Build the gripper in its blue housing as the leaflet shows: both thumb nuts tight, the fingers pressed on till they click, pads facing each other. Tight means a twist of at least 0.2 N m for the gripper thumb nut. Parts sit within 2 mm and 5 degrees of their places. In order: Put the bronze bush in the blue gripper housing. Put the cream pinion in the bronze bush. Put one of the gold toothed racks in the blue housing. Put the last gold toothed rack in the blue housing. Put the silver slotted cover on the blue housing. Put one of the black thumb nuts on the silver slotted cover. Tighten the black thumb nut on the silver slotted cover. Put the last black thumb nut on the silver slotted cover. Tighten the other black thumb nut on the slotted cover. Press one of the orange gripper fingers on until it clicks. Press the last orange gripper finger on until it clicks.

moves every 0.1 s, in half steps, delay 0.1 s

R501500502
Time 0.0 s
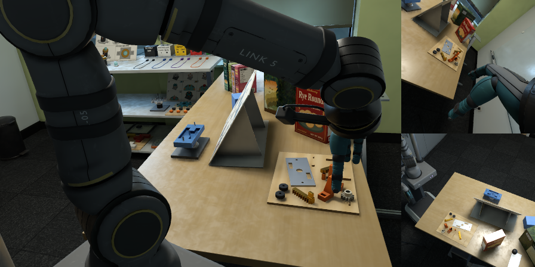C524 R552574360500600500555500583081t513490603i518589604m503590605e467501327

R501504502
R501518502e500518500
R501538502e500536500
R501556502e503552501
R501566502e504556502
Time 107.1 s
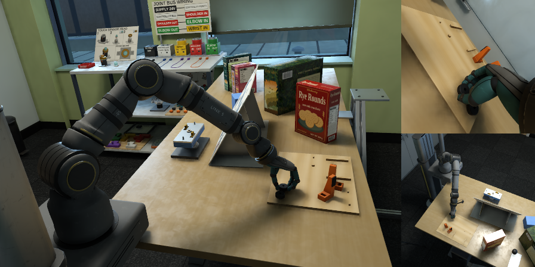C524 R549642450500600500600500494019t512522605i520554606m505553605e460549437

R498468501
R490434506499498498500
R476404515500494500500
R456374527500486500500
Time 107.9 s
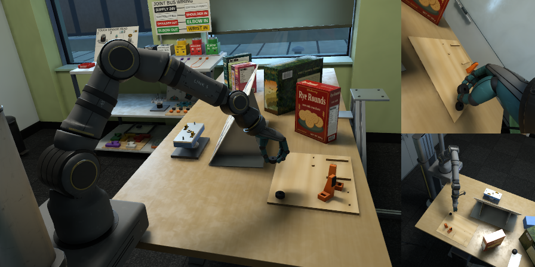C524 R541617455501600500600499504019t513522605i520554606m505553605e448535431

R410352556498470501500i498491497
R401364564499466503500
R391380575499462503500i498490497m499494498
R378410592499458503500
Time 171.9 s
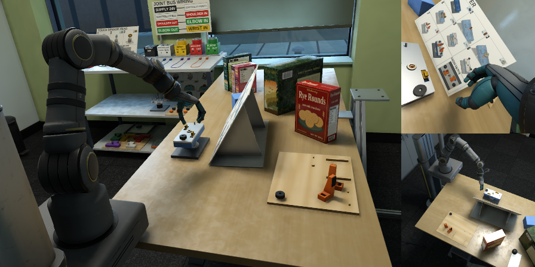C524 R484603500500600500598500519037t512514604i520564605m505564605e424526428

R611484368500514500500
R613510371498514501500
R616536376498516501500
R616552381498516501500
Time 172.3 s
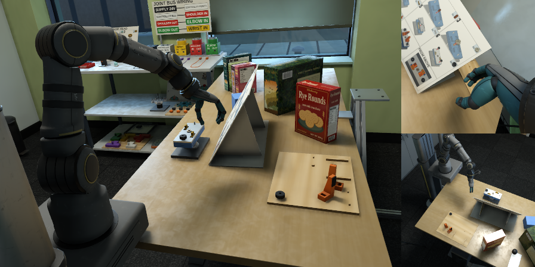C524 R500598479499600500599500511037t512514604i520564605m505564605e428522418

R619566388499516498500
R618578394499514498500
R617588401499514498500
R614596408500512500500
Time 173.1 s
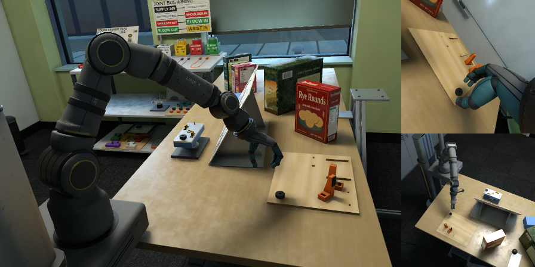C524 R536622447499600500600501496037t512514604i520564605m505564605e448532426

R535564476
R517546489
R505528497
hold
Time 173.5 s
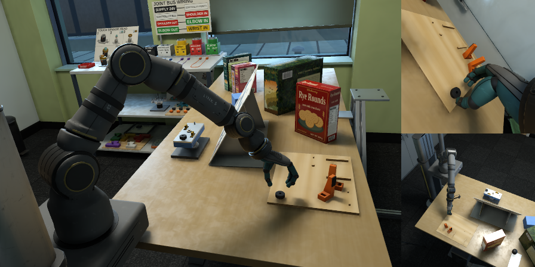C524 R544634441499600500600501494037t512514604i520564605m505564605e457539428

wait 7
R499498503
hold
hold
hold
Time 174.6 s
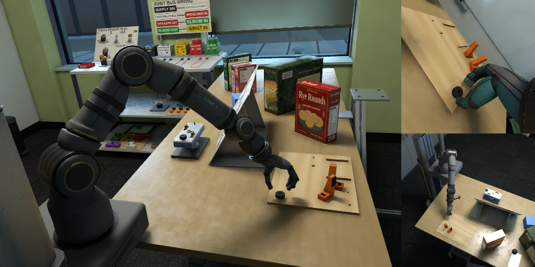C524 R544635441500600500600500494037t512514604i520564605m505564605e457539429

R502506499
R503516498
R503528498
R503536498
R502534499
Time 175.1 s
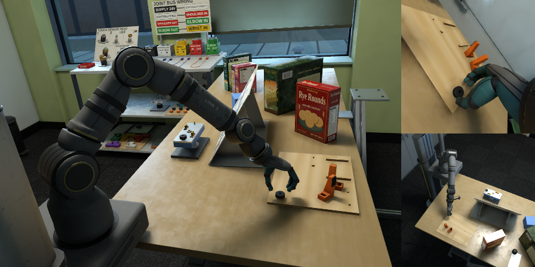C524 R544637441500600500600500494037t512514604i520564605m505564605e458541429

R502526499
hold
hold
R500502500
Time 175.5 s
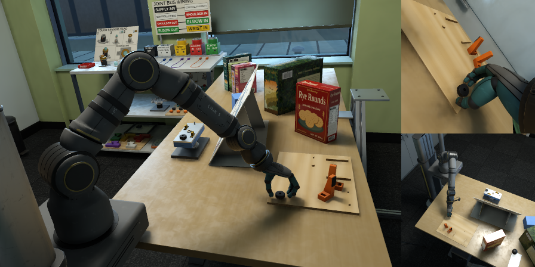C524 R545642441500600500600500494037t512514604i520564605m505564605e460543431

hold
hold
Rt501505500i500496500m500496500
hold
Ri500496500m500496500
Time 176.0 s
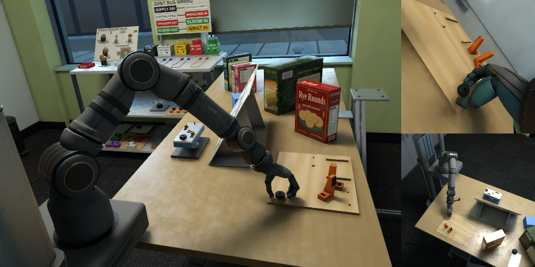C524 R545642441500600500600500494033t512516604i520562605m505562605e460543431

Rt500503500i500496500m500496500
Rt500503500i500496500m500496500
Ri500496500m500496500
Rt500503500i500496500m500496500
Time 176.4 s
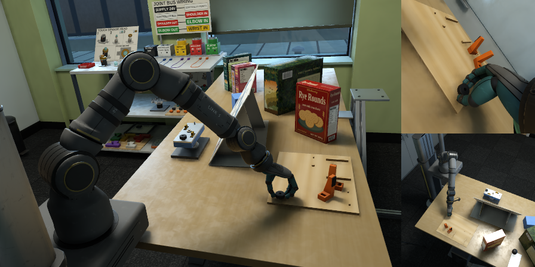C524 R545642441500600500600500494025t513520604i520558605m505557605e460543431

Rt500503500i500496500m501496500
Rt500498500i500501500m501496500
Rt500499500i499500500m501500500
Rt500505499i499498499m500499499
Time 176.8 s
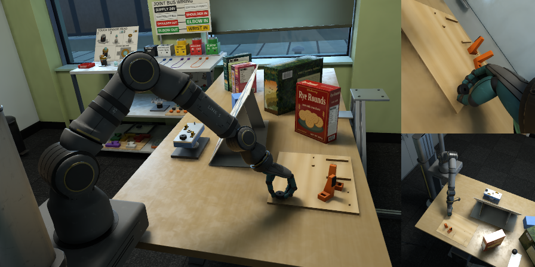C524 R545642441500600500600500494022t513520604i520556605m506554605e460543431

Rt501511498i499495499m499497499
Rt500507499i500497500m499498499
Rt500506499i500496500m500497499
Rt500507499i500495499m500496499
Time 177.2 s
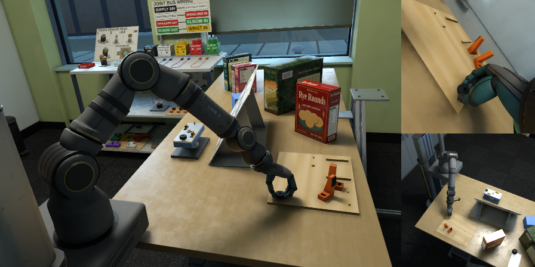C524 R545642441500600500600500494020t513522604i520556605m505554605e460543431

hold
Rt501509498i499494498m500495498
Rt501510498
R501498502t501511497m500495498
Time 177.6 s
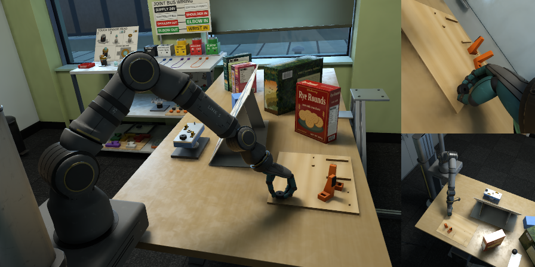C524 R545642441500600500600500494019t512522604i520554605m506553605e460543431

R501486502
R499468503
R494436509500498500500
R487406520500494500500
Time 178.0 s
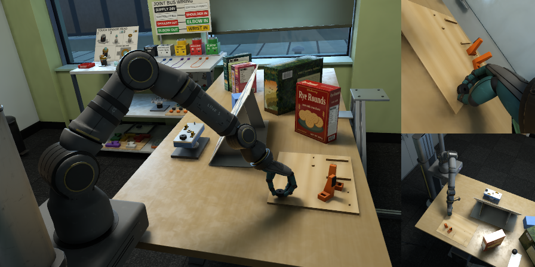C524 R545639441500600500600500494019t513522604i520555605m506553605e459543430

R473378540500490500500
R462360557498484501500
R452350570498480501500t501512498i499494499
R448348575498478501500t502513497i499493498m499494498
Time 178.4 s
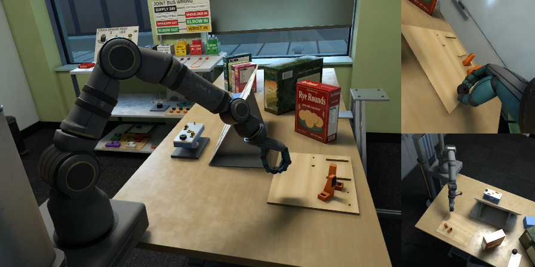C524 R541621447500600500600500500019t513522604i520555605m506553605e452534426

R445346579501478502500t502514496i499492498
R444346580501478502500
R443348583501478502500
R439352583500476500500
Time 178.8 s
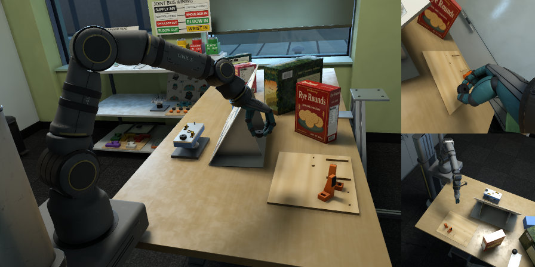C524 R532597459500600500599500512019t513523604i520555605m505553605e441526419

R427364590500474500500
R414378596500470500500
R397402604498466501500
R386424608498462501500
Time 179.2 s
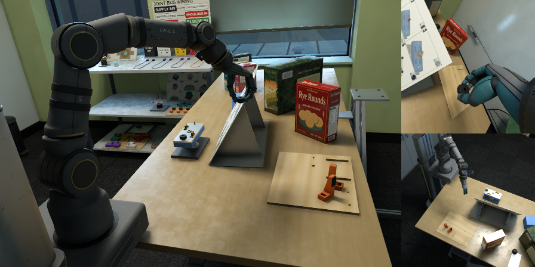C524 R518573475500600500596500528019t513523604i520555605m505553605e434523415

R374444611499460503500
R366458609501460502500
R358474605501460502500
R352486599501460502500
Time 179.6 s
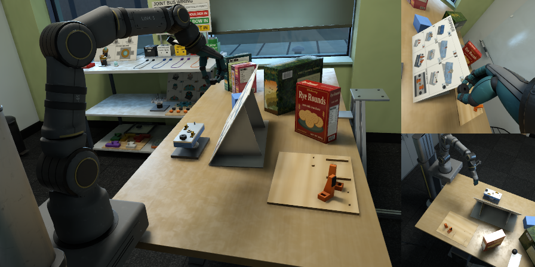C524 R501566491500600499589500546019t513523604i520555605m505553605e431522415

R348498592500458500500
R344506585500458500500
R339514579500458500500
R335516572501458502500
